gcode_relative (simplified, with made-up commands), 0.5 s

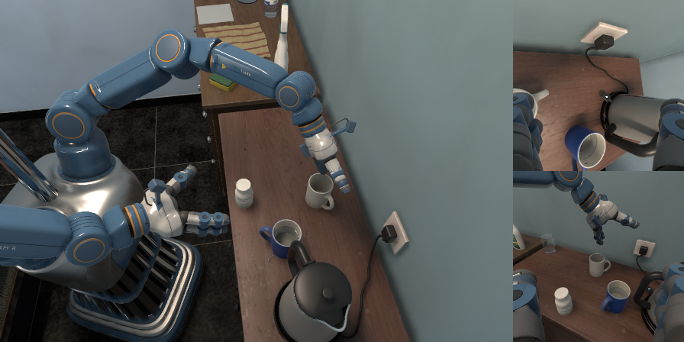R 470 -14 313, 68 69 -23, 71 -70 0, 115, tips 0 -72 116, 15 70 117, -15 70 117. L 728 165 239, 58 -38 -72, 24 -76 60, 115, tips 0 72 116, 15 -71 117, -16 -70 117. Camera 660 -314 899, -14 55 -82, 97 25 0

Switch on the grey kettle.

M2
